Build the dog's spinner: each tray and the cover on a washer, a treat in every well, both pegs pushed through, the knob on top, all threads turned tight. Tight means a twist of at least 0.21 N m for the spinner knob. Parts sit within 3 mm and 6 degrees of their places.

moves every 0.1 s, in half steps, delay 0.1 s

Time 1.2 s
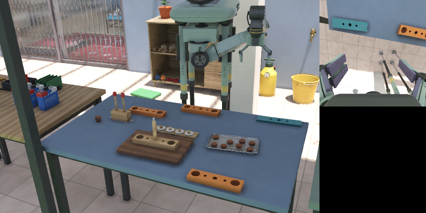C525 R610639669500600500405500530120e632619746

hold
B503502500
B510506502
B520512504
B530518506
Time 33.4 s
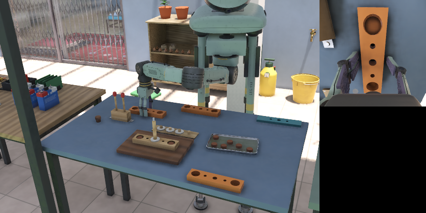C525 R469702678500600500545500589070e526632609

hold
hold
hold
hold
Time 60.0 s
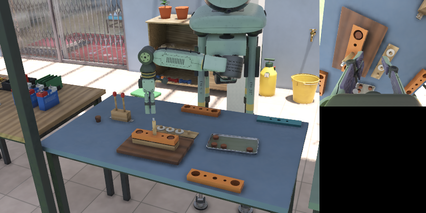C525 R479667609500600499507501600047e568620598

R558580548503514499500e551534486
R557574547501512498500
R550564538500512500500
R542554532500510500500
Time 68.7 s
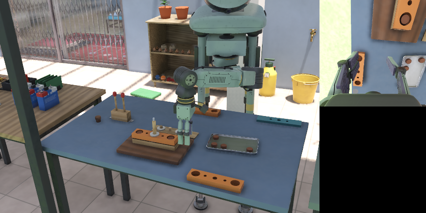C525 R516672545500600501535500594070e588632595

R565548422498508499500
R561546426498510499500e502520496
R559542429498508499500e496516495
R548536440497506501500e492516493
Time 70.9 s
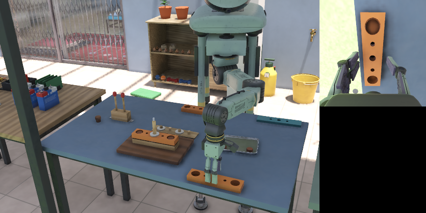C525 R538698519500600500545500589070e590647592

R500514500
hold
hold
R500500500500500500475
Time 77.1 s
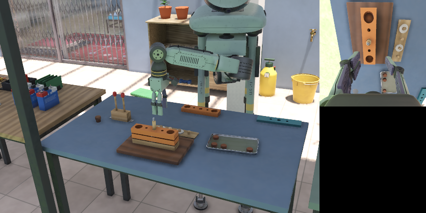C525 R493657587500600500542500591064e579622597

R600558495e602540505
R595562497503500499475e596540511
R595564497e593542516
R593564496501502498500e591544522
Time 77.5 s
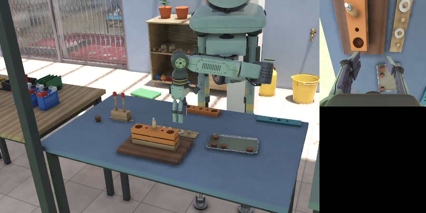C525 R514668586499600500543501590064e601629598

R590562497e585542528
R590562497e584542534
R583556497e574538535
R572548498
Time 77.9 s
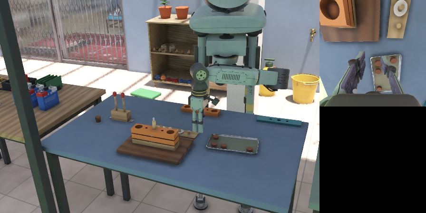C525 R533682585500600500544500590039e620638604

R548532499
R530520498
R514510499
hold
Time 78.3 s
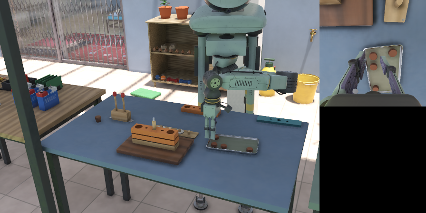C525 R545690585500600500544500590039e630644610

hold
R500500500500502500500
hold
hold
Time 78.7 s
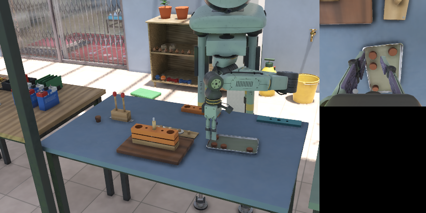C525 R545690585500600500544500590039e631645610

R500510500
R499522502
R499536502
R500540500
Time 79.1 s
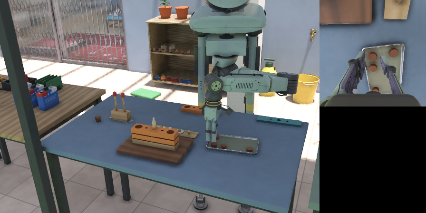C525 R545693585500600500544500590039e631646610

R500534500e502510501
R500522500
R500510500
hold
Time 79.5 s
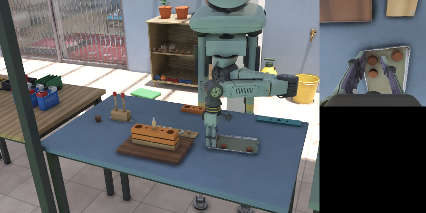C525 R545700585500600500544500590039e632649610

hold
R500500500500500500483
hold
hold
hold
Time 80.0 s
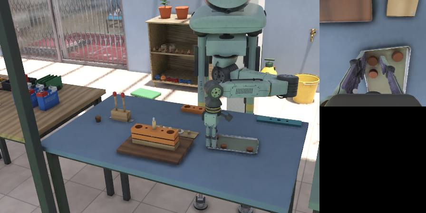C525 R545700585500600500544500590032e632649610

hold
hold
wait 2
R500488500
R498470499
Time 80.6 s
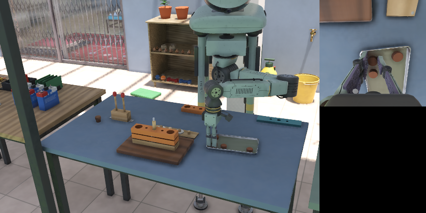C525 R545700585500600500544500590024e632649610

R485446499
R468430496
R447428494500498500500e447450471
R430434491e434432471
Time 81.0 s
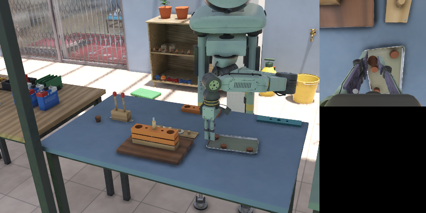C525 R542689584500600500544500590024e628644608

R418442492e426422476
R413448492500498500500e418440474
R413456492e417462473
R410460490e413470476
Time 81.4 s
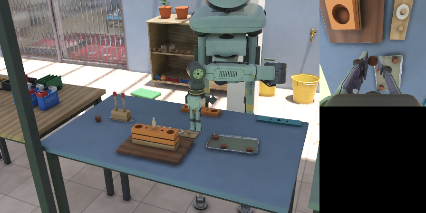C525 R526676583500600500543500590024e612630602

R408464489500498500500
R410474490
R418492492499498502500
R438512494e444500490
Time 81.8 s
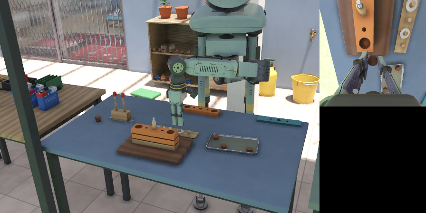C525 R506669581501600501542499591024e593625597

R464522494
R486522497
R498514499
hold
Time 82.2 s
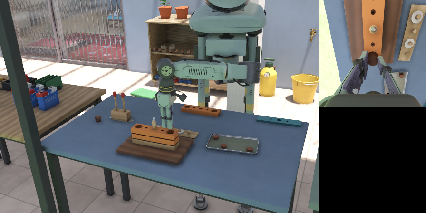C525 R497672580500600500542500591024e584626596

hold
R500512500
R500524500
R500528500
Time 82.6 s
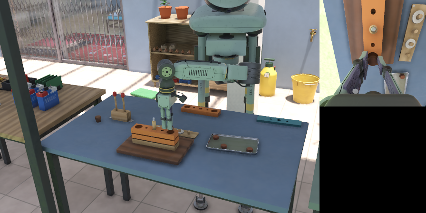C525 R497673580500600500542500591024e585627596

R500522500
R500512500
R500504500500500500522
hold
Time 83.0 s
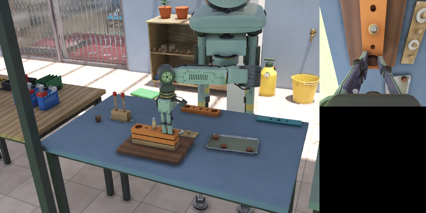C525 R497678580500600500542500591024e585630595

hold
hold
hold
hold
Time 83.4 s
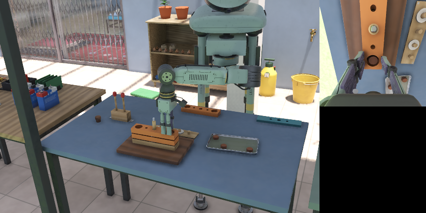C525 R497678580500600500542500591046e585630595

hold
hold
R500486500
R505470503e501478507
R526456512
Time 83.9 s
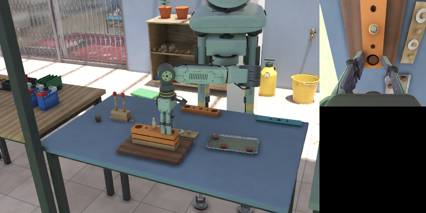C525 R497676580500600500542500591047e585629595

R550452520
R573474528500502500500
R587504533e586500522
R592528536
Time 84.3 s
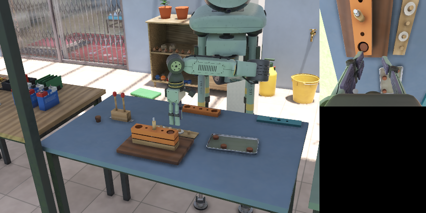C525 R509669584500600499542501591047e594625598

R592538536501502498500
R590546535
R584548534503502499493e584528534
R584550534e585528541
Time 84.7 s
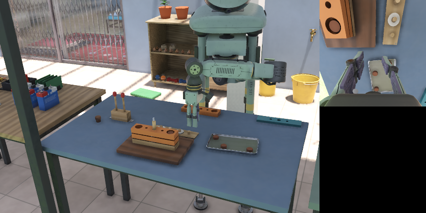C525 R528677592500600499543501590047e614630604

R584550534
R572542530500502500500
R560536523
R543526517
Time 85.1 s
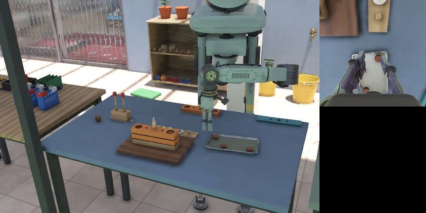C525 R545687599499600499544501590040e632637613

R527516510
R512506507
R504502502
hold
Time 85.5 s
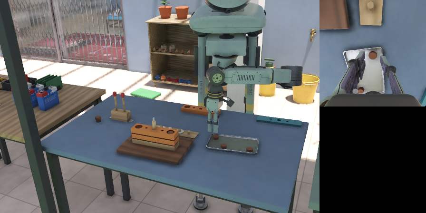C525 R550690601499600500544501590040e638640618

hold
R500510500
R500522500e500504500
R500536500e500508500
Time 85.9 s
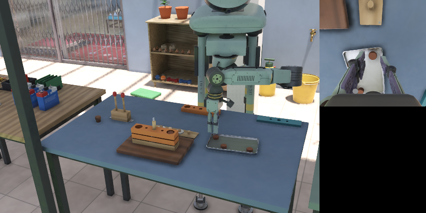C525 R550692601500600500544500590040e638641617

R500540500
R500534500
R500522500
R500510500
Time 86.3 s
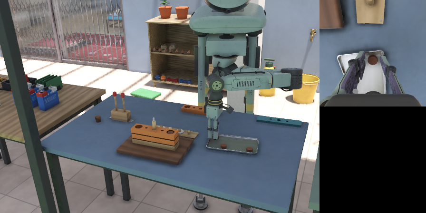C525 R550699601500600500544500590040e638643617

hold
R500500500
hold
R500500500500500500483
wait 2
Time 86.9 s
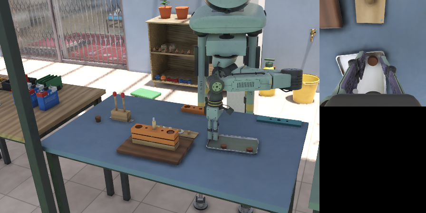C525 R550700601500600500544500590039e639644617

hold
hold
hold
hold
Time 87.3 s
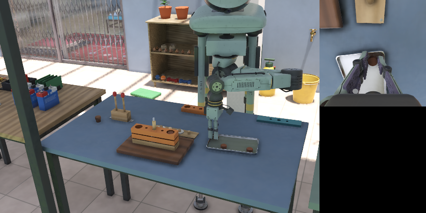C525 R550700601500600500544500590025e639644617

hold
R500486500
R497468501
R480444498
R456428497e456454472
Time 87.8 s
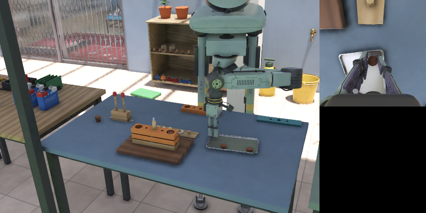C525 R549695601500600500544500590025e638643617

R434428496e438448460
R422436497e424452455
R412440495e413452455
R407446495e408458459
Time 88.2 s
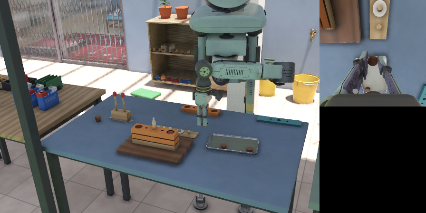C525 R535680600500600500544500590025e626633610

R407450495e407462466
R407454495500498500500e406462472
R407456495e406468476
R403456495e405472483
